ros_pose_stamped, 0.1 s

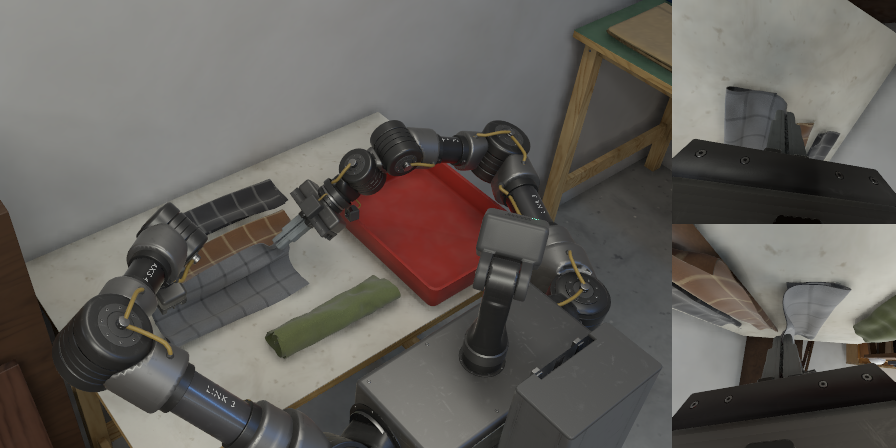R 550 15 76, 20 78 -60, -96 3 -28, 2. L 562 280 76, 36 -5 -93, 93 0 37, 2. Base. Camera -389 659 1212, 56 -46 -69, -61 -79 3
right_pose: {position: {x: 0.5502, y: 0.0149, z: 0.0764}, orientation: {x: -0.664, y: 0.598, z: 0.209, w: 0.398}}
right_gripper: {position: 0.0019}
left_pose: {position: {x: 0.5621, y: 0.2796, z: 0.0759}, orientation: {x: 0.697, y: 0.692, z: 0.113, w: 0.149}}
left_gripper: {position: 0.0019}
base: {forward: 0.0000, left: 0.0000, turn_left: 0.000}

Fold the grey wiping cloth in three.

right_pose: {position: {x: 0.5386, y: 0.0157, z: 0.0718}, orientation: {x: -0.682, y: 0.581, z: 0.167, w: 0.411}}
right_gripper: {position: 0.0000}
left_pose: {position: {x: 0.5517, y: 0.2802, z: 0.0705}, orientation: {x: 0.687, y: 0.685, z: 0.151, w: 0.190}}
left_gripper: {position: 0.0003}
base: {forward: -0.0002, left: 0.0000, turn_left: 0.000}
